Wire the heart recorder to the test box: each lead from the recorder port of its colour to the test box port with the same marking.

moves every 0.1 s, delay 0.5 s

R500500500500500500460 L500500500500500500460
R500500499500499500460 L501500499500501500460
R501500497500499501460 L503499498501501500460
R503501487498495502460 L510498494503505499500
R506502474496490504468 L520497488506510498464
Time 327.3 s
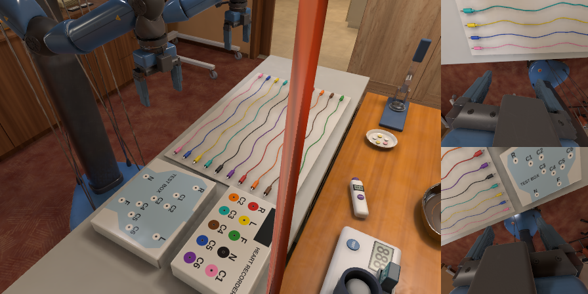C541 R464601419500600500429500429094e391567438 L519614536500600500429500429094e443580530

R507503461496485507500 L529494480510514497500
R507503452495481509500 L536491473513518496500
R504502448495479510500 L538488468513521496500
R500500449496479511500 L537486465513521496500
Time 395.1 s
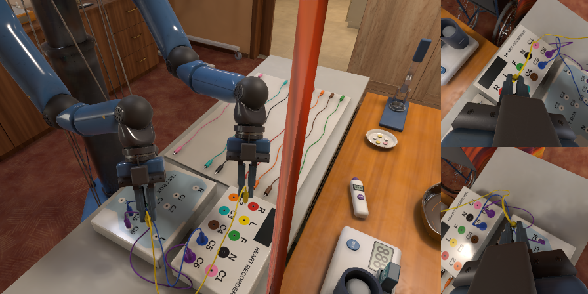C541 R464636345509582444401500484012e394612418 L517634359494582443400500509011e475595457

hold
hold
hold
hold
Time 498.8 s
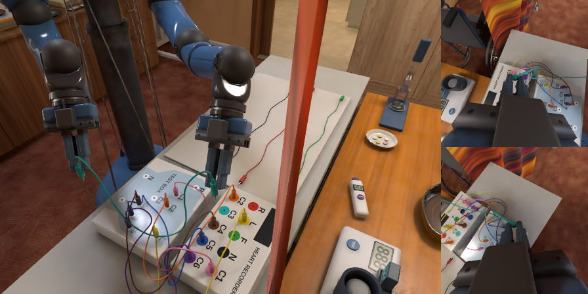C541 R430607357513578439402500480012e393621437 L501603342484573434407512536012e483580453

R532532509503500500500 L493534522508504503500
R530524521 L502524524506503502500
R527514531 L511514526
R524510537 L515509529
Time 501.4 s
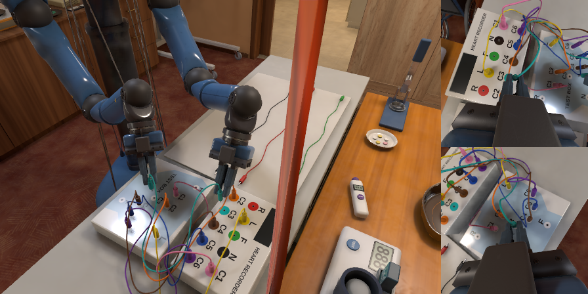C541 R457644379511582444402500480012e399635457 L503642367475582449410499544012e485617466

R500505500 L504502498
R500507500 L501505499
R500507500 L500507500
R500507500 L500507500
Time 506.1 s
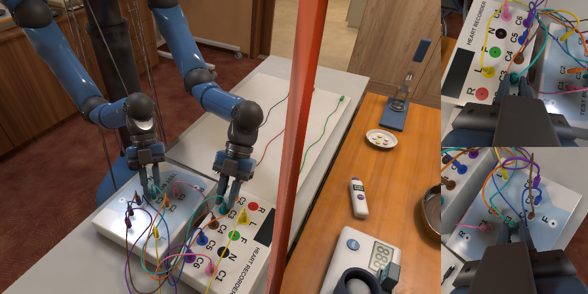C541 R457651379511582444402500480022e396638459 L505648366475582448410500543022e486617467

R499476500497488509500 L499476501500506493500
R499481495497484512500 L496480496500508490500
R500483491496482514500 L495482493500509489500
R500484490495481516500 L493483492500510488500
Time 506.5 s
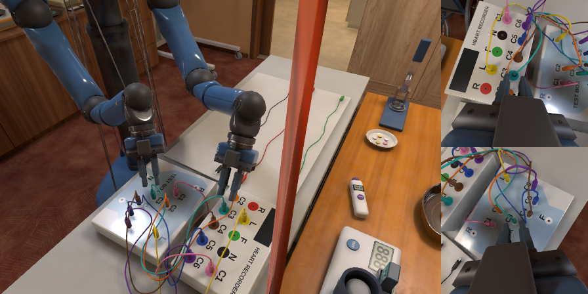C541 R456643383511582444402499478022e399637459 L507640369475582448410500544022e488617467

R500483491495480516500 L493483493500510488500
R500483492495480516500 L493482494500509488500
R500483491495480516500 L493482494500510489500
R499484491495480516500 L493481494500510489500
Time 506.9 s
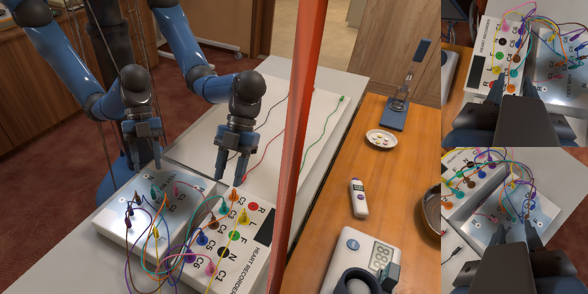C541 R456631381511581442412481457043e402633457 L506629369481585451417513554043e486612464

R499483491496481516500 L492481494500509489500
R499483491496481516500 L492480495500509488500
R499482492495481516500 L493480495500509488500
R499484493496483515500 L493482496500508490500
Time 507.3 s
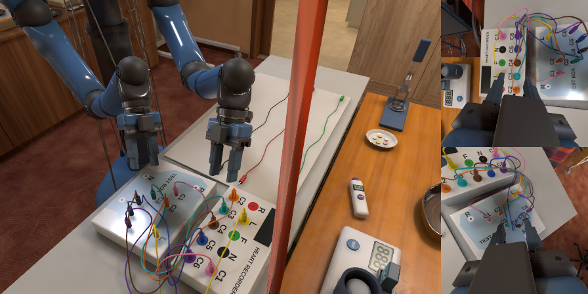C541 R456625378509579440433460438043e404628454 L503622366488587453428525564043e483606459

R499487494497485513500 L494485497500507492500
R499491496498490509500 L496489498500505494500
R500495498499495505500 L498494499
R500498499499498502500 L499497500501501499500
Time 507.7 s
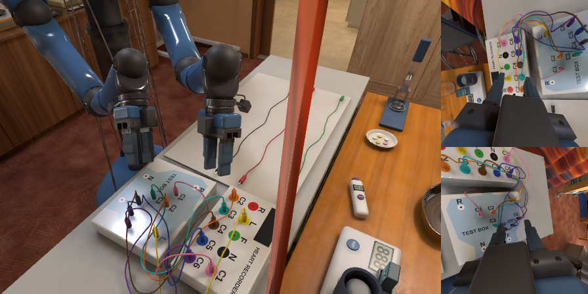C541 R455617373508577437470441425043e406624451 L500612363498589454445538575043e479601456

hold
L500500500500500500500
hold
hold
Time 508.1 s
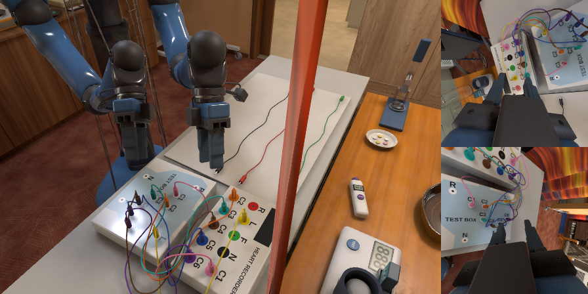C541 R455613371507576436491436423043e407621449 L498608362502589454455542579043e477598454

hold
hold
L500499501
hold
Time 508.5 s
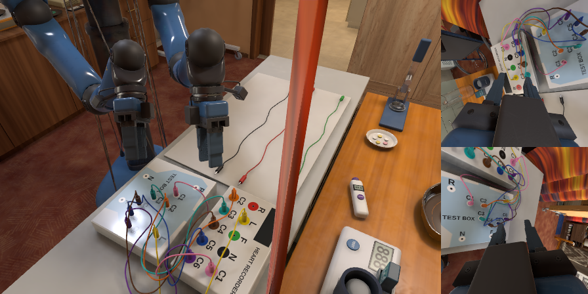C541 R455613371507576435492436424043e407621449 L498608362502589455455542579043e477597454

L500500501
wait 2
B500500501
B498501508
B496502520
B493504534
B491505546
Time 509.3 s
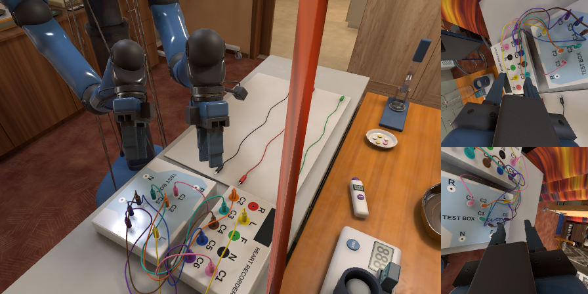C541 R455613371507576435492436424043e407621449 L498608362502589455455542579043e477598454

B489506556
B488506564
B487507569
B486507573
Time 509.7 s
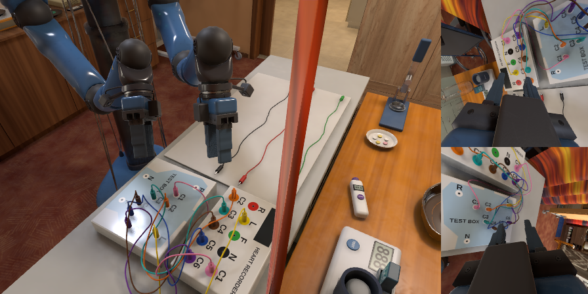C541 R465613376511576436496436423043e412621452 L508608370505589455451542576043e482598461

B485507573
B486507571
B487507566
R499499500 B489506559
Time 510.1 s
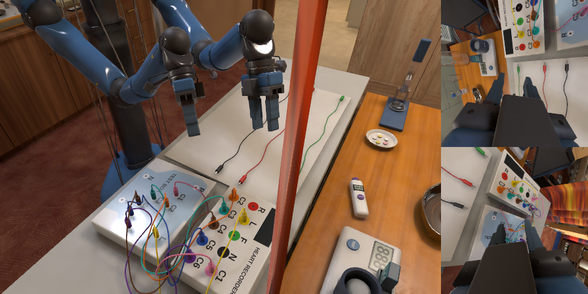C541 R495613399523576439511436424043e429621463 L539608401514589457437542566043e496598485

B490504550
B493503538
B495503526
B498502512
